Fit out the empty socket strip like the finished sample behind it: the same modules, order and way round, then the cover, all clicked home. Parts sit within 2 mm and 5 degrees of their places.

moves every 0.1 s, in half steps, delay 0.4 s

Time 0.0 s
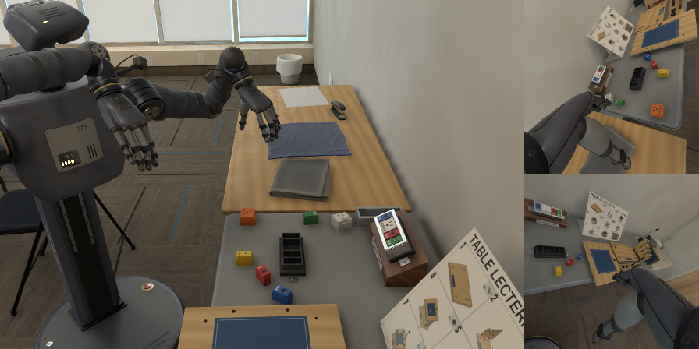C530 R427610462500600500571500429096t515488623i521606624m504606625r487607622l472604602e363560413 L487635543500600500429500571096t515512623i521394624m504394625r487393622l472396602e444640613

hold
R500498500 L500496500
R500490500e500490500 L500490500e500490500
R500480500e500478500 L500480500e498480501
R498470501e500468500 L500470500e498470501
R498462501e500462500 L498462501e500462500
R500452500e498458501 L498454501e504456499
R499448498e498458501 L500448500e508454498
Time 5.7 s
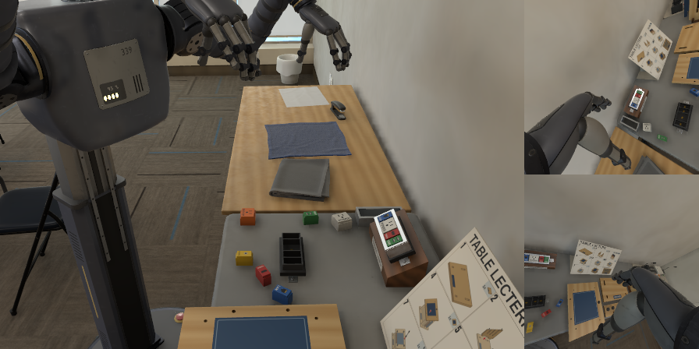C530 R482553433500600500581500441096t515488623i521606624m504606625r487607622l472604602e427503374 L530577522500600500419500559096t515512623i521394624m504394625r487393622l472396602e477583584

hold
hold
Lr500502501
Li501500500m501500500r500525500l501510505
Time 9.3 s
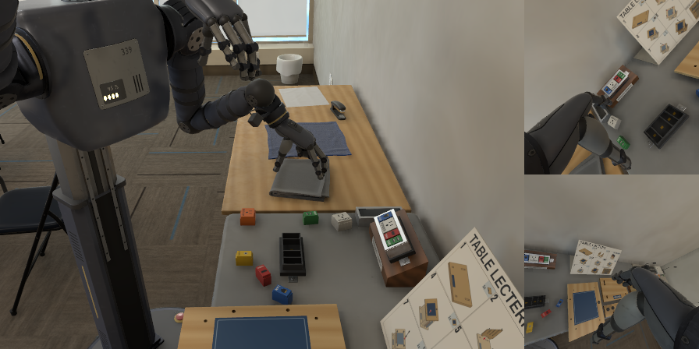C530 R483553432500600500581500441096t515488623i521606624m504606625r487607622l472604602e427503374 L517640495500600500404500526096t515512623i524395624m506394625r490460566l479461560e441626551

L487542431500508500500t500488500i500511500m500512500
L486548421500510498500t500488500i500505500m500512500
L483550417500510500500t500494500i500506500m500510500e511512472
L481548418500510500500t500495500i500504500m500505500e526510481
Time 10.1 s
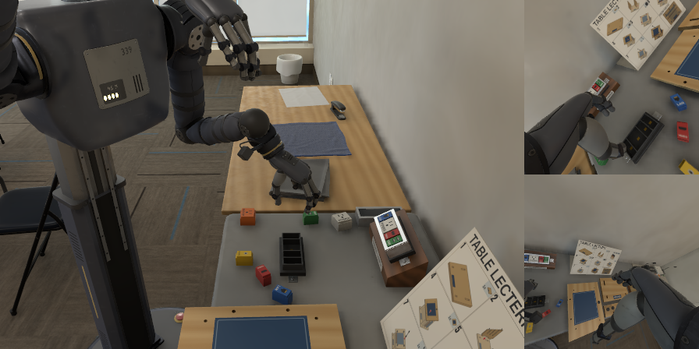C530 R483553432500600500581500441096t515488623i521606624m504606625r487607622l472604602e427503374 L513654473500600501406500535061t515492624i524415625m506416625r490460566l479461560e441630541

L484548419498510500500r500500501e537508471
L485548431498510500500e535506471
L486544441498510500500m500499500e535504477
L490538455500508500500e528502480
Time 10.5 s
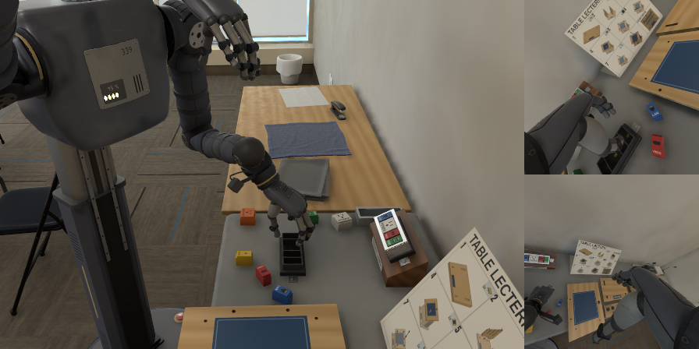C530 R483553433500600500581500441096t515488623i521606624m504606625r487607622l472604602e427503374 L509665455500600501410500543045t515481624i523421625m506421625r490460565l479461559e447633535

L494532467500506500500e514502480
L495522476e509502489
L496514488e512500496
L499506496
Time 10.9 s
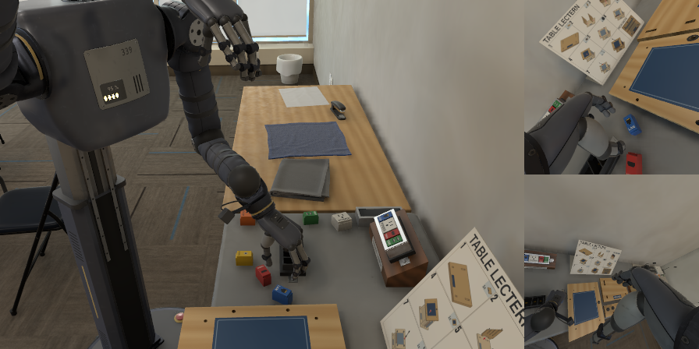C530 R483553432500600500581500441096t515488623i521606624m504606625r487607622l472604602e427503374 L506675440500600500413500550055t515488624i524418625m507418625r490460566l479461559e455634528

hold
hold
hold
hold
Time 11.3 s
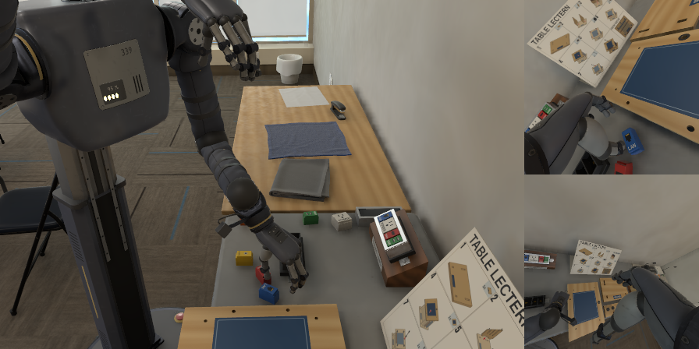C530 R483553432500600500581500441096t515488623i521606624m504606625r487607622l472604602e427503374 L505680436500600500414500551056t515489624i524418625m507418625r490460566l479461559e458634525

L494486501
L486474502
L467478506
L451494510
L455512510500502500500
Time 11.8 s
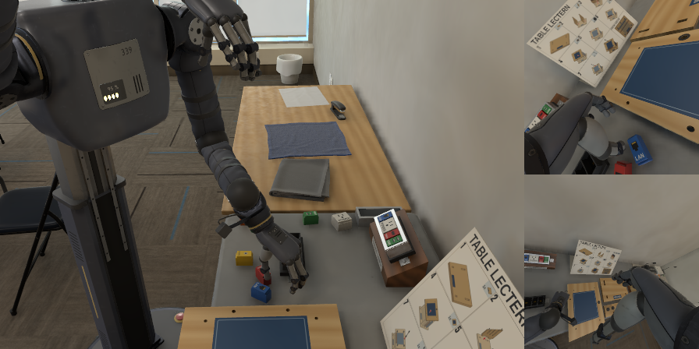C530 R483553432500600500581500441096t515488623i521606624m504606625r487607622l472604602e427503374 L505679436500600500414500551056t515489624i524418625m507418625r490460566l479461559e458634525

L471524508
L486524504
L498516500
L500510500
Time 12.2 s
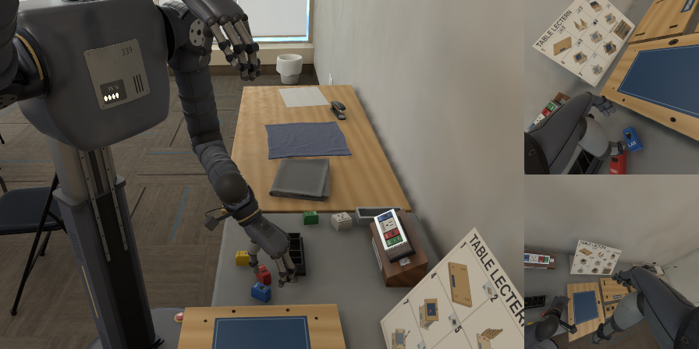C530 R482553432500600500581500441096t515488623i521606624m504606625r487607622l472604602e427503374 L496677438500600500414500552056t515489624i524418625m507418625r490460566l479461559e452634528

hold
hold
hold
hold
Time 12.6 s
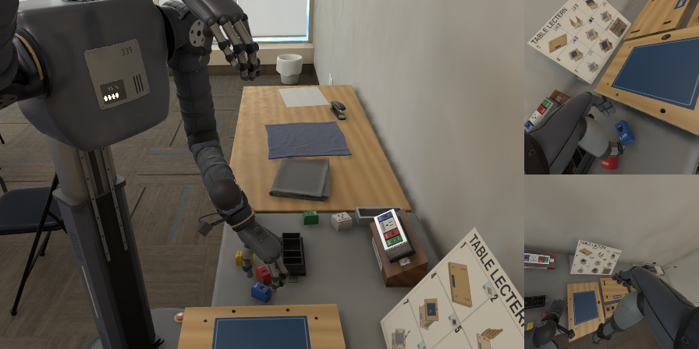C530 R483553432500600500581500441096t515488623i521606624m504606625r487607622l472604602e427503374 L495681438500600500415500552056t515489624i524418625m507418625r490460566l479461559e451634529

L496514502
L490528503
L492534503
L498530500
L500516500
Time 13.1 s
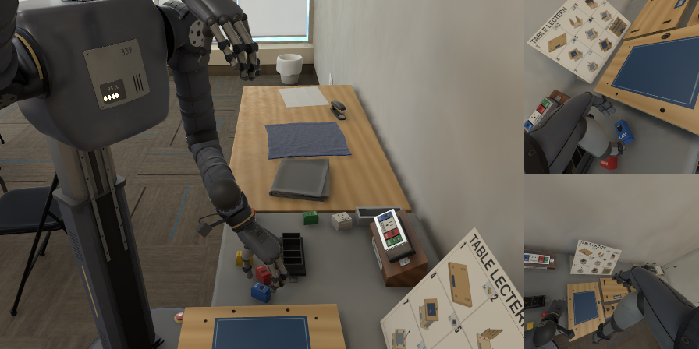C530 R483553432500600500581500441096t515488623i521606624m504606625r487607622l472604602e427503374 L494681438500600500415500552056t515489624i524418625m507418625r490460566l479461559e451634529

L500504500
hold
Lt500495500i500504500m500504500
Lt500488500i500512500m500512500
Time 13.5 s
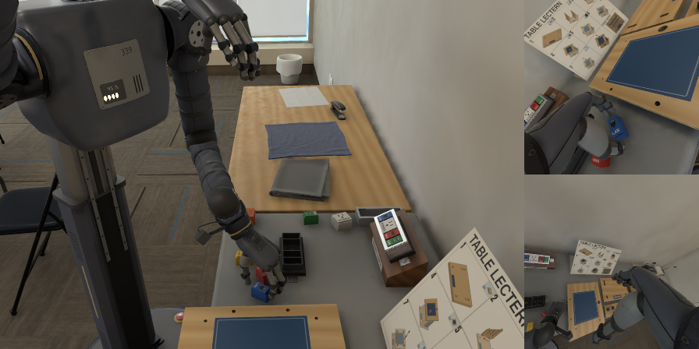C530 R483553432500600500581500441096t515488623i521606624m504606625r487607622l472604602e427503374 L493687439500600500415500552056t515489624i524418625m507418625r490460566l479461559e449634529

Lt500488500i500512500m500512500
Lt500489500i500511500m500510500
Lt501490498i499503499m500503498r500500499
Lt502473493i499510497m499509496r500500497l501499498
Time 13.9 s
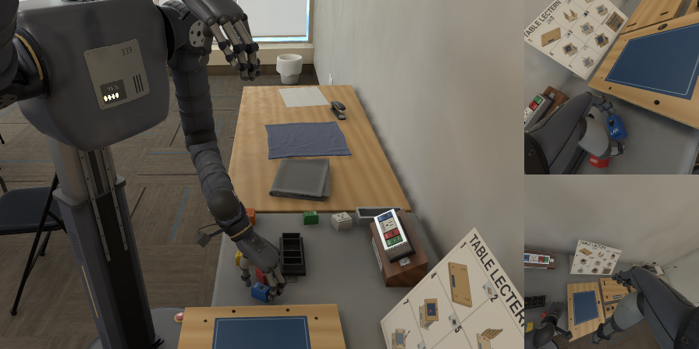C530 R483553432500600500581500441096t515488623i521606624m504606625r487607622l472604602e427503374 L493688439500600500415500552052t515486624i524420625m507420625r490460566l479461559e449634529

Lt504459485i498517495m499516493
Lt504460485i498520494m499518493r500500497l501499497
L500496500t504459484i498523494m499522492r500500497
L500478500l500500498e508500503
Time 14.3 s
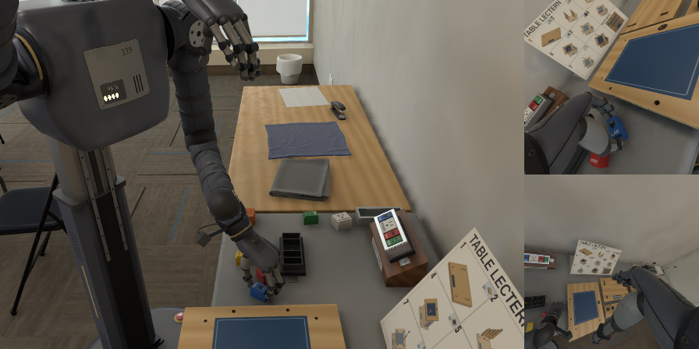C530 R483553432500600500581500441096t515488623i521606624m504606625r487607622l472604602e427503374 L493688439500600500415500552040t515481625i524426626m507426625r490460565l479461559e449634529

L500456502r500500497l500500498e509498505
L505432509500498500500l500500498e507498507
L509422523500494500500e504496514
L521444556500486500500r500499497l500499498
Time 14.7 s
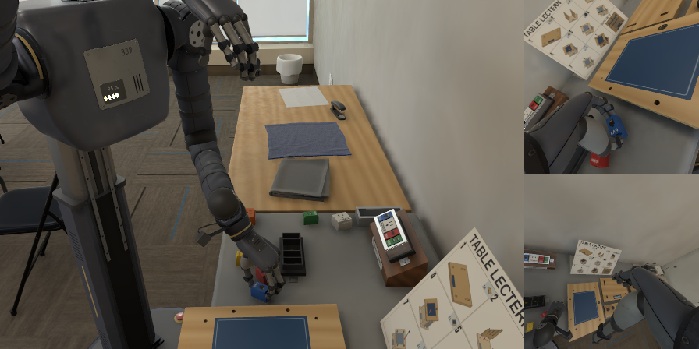C530 R483553432500600500581500441096t515488623i521606624m504606625r487607622l472604602e427503374 L493687439500600500415500552038t515479624i524426625m506426625r490460562l479460556e449634529

L533476586502476500500
L539494600502470500500
L539498602500468500500r499499499l500499499
L539500602500466500500e483478557
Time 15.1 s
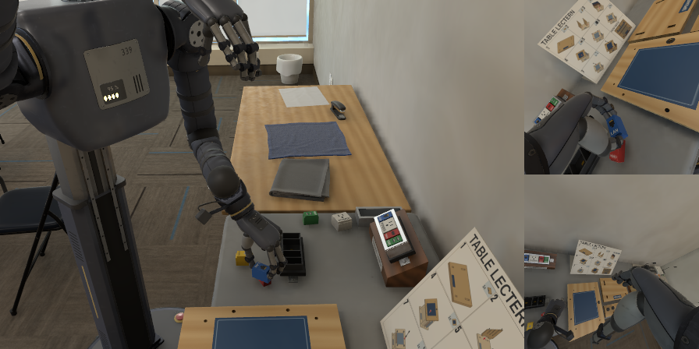C530 R483553432500600500581500441096t515488623i521606624m504606625r487607622l472604602e427503374 L495673442500600499413501549038t515479624i524426625m506426625r490460559l479460554e451634531

L539498600500464500500e484478550
L538498594500466500500r500499499e483480540
L533502582502470500500e484482530
L524514561502478500500e486488520
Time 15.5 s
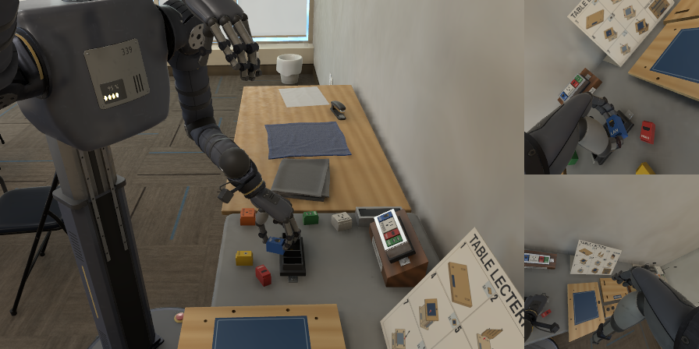C530 R483553433500600500581500441096t515488623i521606624m504606625r487607622l472604602e427503374 L503671464500600500404500528038t515479624i524426625m506426625r490459557l478459552e447630544

L515526540502484498500e489494509
L509526519e492498503
L502520504500498500500
hold
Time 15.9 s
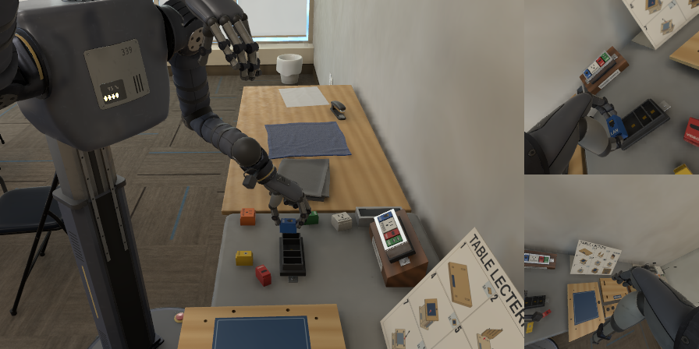C530 R483553433500600500581500441096t515488623i521606624m504606625r487607622l472604602e427503374 L511671483500600500400500505038t515479624i524426625m506426625r490458556l478458551e444625553

L498504500
L498502500
hold
hold
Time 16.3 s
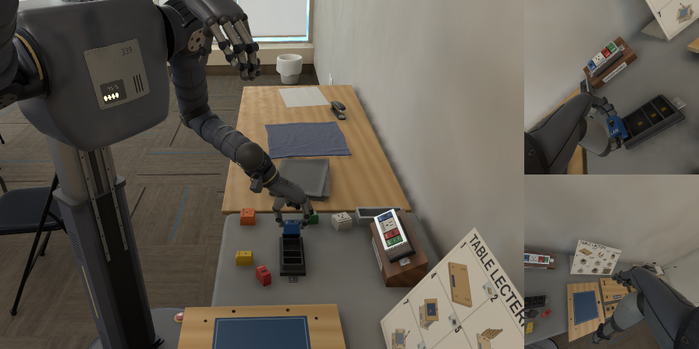C530 R483553432500600500581500441096t515488623i521606624m504606625r487607622l472604602e427503374 L513676487500600500400500499038t515479624i524426625m506426625r490458556l478458551e442624554

hold
L500504498
L500510498
L500516498
L500518498
L500518500
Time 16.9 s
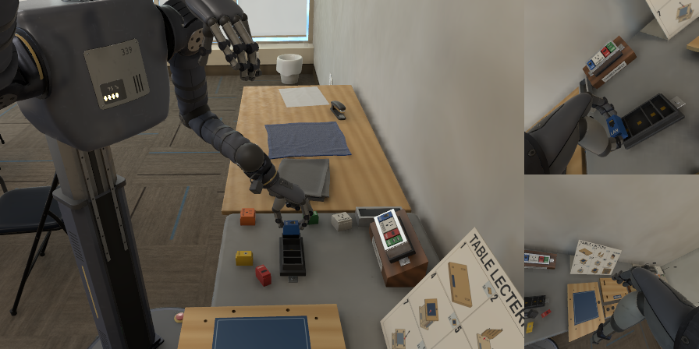C530 R483553432500600500581500441096t515488623i521606624m504606625r487607622l472604602e427503374 L513677487500600500400500500038t515479624i524426625m506426625r490458556l478458551e442624554

L500518500
L500520500
L498524500
L500522500t506458483m499521493r500499499l500500499
